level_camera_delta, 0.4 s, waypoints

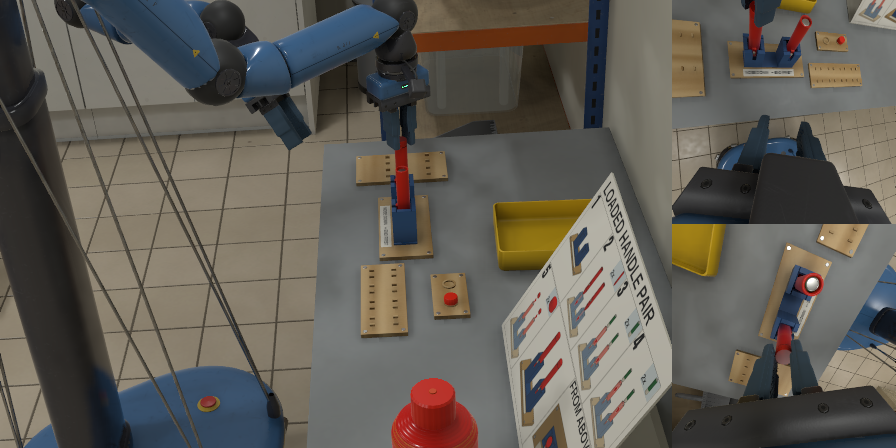R 37 917 1665, 0 100 0, -87 0 -49, 19. L -137 895 1658, 48 82 -31, -29 -19 -94, 36. Base. Camera 1075, -4 54 84, 100 8 0

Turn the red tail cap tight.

R500500501500602500481 L500500500 B500500500
